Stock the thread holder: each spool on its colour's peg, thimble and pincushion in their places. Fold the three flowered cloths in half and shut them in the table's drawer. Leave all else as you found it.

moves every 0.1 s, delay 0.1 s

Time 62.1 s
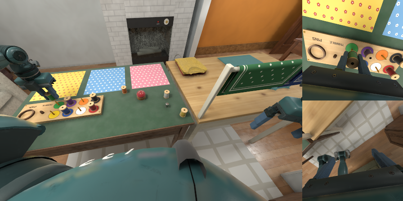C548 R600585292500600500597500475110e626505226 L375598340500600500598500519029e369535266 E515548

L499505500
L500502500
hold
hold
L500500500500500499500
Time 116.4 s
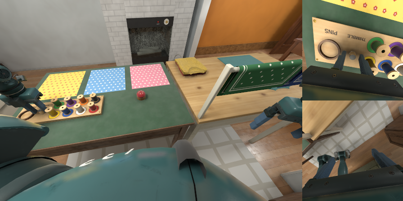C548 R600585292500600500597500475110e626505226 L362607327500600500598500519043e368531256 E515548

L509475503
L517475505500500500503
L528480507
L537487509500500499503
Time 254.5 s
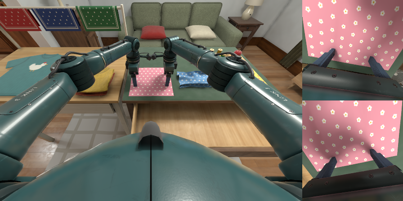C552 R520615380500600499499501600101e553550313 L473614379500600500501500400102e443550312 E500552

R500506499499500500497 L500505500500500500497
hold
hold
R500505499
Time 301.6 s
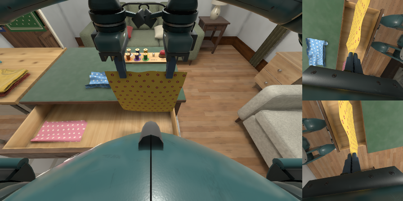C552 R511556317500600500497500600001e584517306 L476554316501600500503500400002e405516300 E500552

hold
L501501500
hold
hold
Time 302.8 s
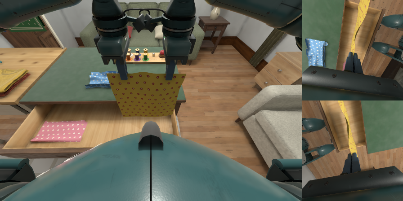C552 R511559317500600500497500600001e585519307 L477558317500600500503500400002e405518301 E500552

R499527508 L499527507
R499528507 L499528507
R500527506 L499527506
R500525504 L500525504
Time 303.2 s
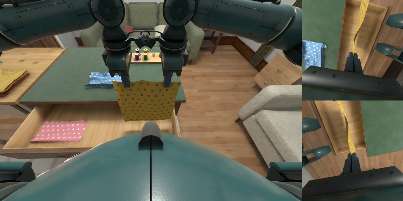C552 R510571321500600500497500600001e585525308 L476569321500600500503500400002e404525302 E500552

R500523501 L500523501
R500522497 L500521496e499507500
R500519493 L500519492
R500516489 L500516489
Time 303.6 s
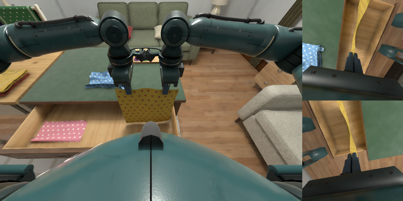C552 R510581321500600500497500600001e585531308 L476580321500600500503500400002e404529302 E500552

R501514486e502504499 L500513486
R500512483e502501499 L500512484
R500510482e502503499 L500511482
R501510483 L500510481
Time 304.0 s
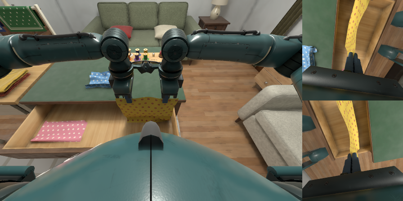C552 R511588315500600500497500600001e586533308 L476586315500600500503500400002e402532302 E500552

R501511483499500499500 L500511482
R500513483 L501512483e499501500
R500515483 L500514484e500504501
R500515484 L500514484e500507501
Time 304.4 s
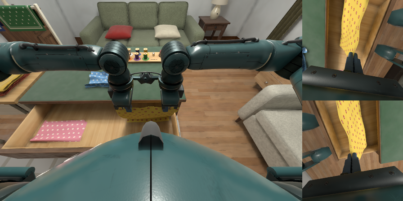C552 R511592307500600499497501600001e587535308 L477591307500600500503500400002e402534301 E500552

R500515485 L500515484
R501514485 L500515485
R501514485 L501514485
R500516485 L501515485
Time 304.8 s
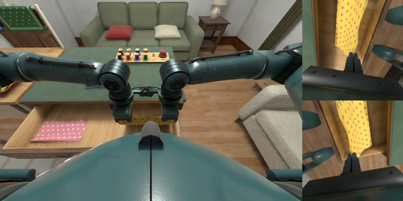C552 R511599301500600500497500600001e587539308 L477598301500600500503500400002e402538301 E500552

R500516485 L500515485
R500516486 L500515486
R500516486 L500516485
R501516486 L500516486
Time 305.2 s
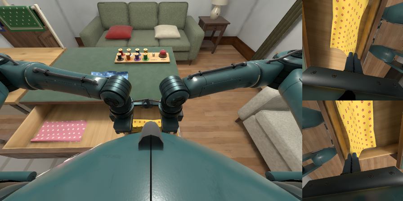C552 R511606294500600500497500600001e586543308 L477604294500600500503500400002e403542302 E500552

R501516486 L500516486
R500514488 L500514488
R500512490 L500512489
R500509492 L500508492
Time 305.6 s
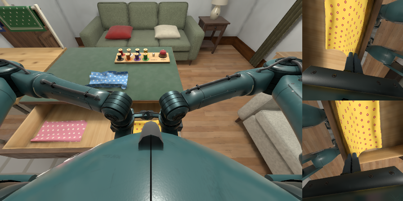C552 R511613288500600499497501600001e584548308 L477611288500600500503500400002e404547302 E500552

R500505495 L500505495
R500502498
L500501500
hold
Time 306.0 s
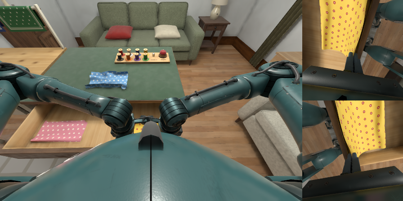C552 R511615286500600499497501600001e584550308 L477614286500600500503500400002e405549302 E500552

L500500500
hold
hold
R500498500 L500498500
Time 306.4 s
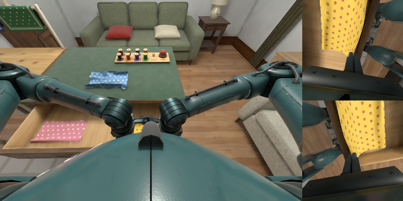C552 R511615286500600499497501600001e584550308 L477614286500600500503500400002e404549302 E500552

R500495500 L500495500
R500491500 L500491500
R500487500 L500487499
R500485499 L500485499
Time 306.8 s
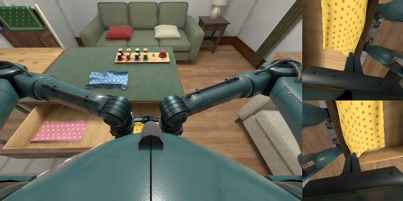C552 R511612286500600499497501600001e584549308 L477611286500600500503500400002e404548302 E500552

R500486498 L500486499
R500488499 L500488500
R500491500 L500491500
R500495500
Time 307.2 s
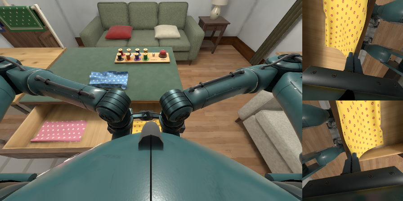C552 R511607285500600499497501600001e584546308 L477605285500600500503500400002e404545302 E500552

R500500500 L500500500
R500506501 L500506501
R500511501 L500511501
R500514502500501500500 L500514501e501506499
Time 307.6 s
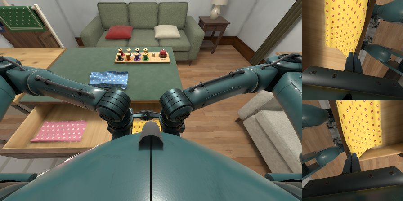C552 R511608286500600499497501600001e584546308 L477606286500600500503500400002e404545302 E500552

R500516502 L500515502e501506499
R500515502 L500515502e501507499
R500514501 L500514501e500507499
R500510501 L500510501
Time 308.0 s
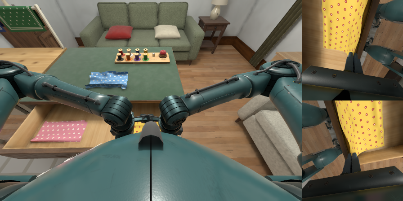C552 R511614286500600499497501600001e584549308 L477613286500600500503500400002e404548302 E500552

R500506501 L500506501
R500503500 L500503500
R500501500
hold
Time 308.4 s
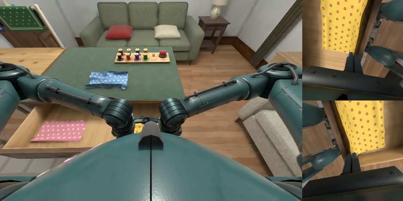C552 R511617287500600499497501600001e584551307 L477615287500600500503500400002e404549302 E500552

hold
hold
R500500502 L500500502
R500501505 L500501505
R500502510 L500502510
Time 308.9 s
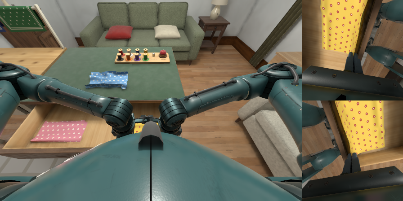C552 R511617287500600499497501600001e584551307 L477615287500600500503500400002e404549302 E500552

R500503514 L500503514
R500504517501500500500 L499504517
R500505519 L499506519501500500500
R500507520502500500500 L500507520502500500500
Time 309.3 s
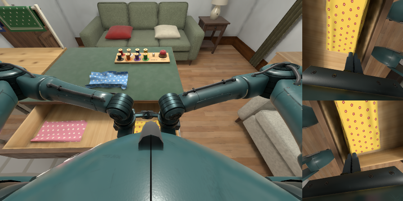C552 R511618294500600500497500600001e585551307 L477617293500600500503500400002e403549301 E500552

R500507520502500500500 L500507520503500500500
R499508519503500500500 L500508519503500500500
R499510518503500500500 L500510518503500500500
R500512517503500500500e498500501 L500512517504500500500
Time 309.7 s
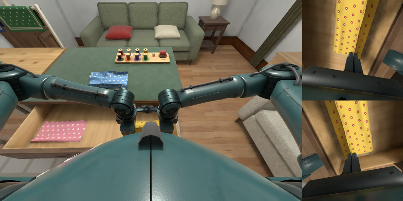C552 R511622302500600504497496600001e585551307 L477620302500600504503504400002e403550301 E500552

R500513517504500500500 L500513516504500500500
R500513516504500500500 L500514515504500500500
R500515514504500501500 L500515515504500500500
R500516513504500501500 L500516513503500500500
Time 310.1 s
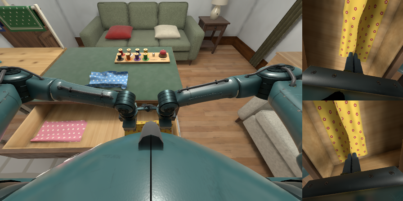C552 R511628309500600509497491600001e584552307 L477626309500600510503510401002e404552301 E500552

R500517512503500500500 L500517511503500500500
R500517510503500500500 L500517510503500500500e503506500
R500516509503500500500 L500516509503500500500e504504501
R500514507502500500500 L500514507
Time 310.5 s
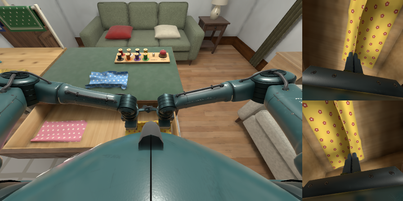C552 R511635314500599514497486599001e583556306 L476634314499599514503514401002e406555301 E500552

R500513506502500500500 L499512506502500500500
R500511505 L500510505
R500508504501500500500 L500509504501500500500
R500505503 L500506502
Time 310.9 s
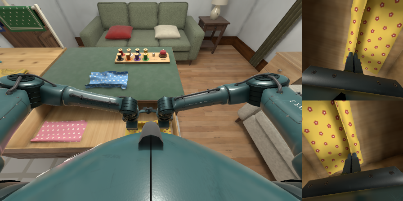C552 R511641317500599516497484599001e582559306 L476639317499599516503516401002e407557301 E500552

R500504502 L500503501
hold
hold
L500500500
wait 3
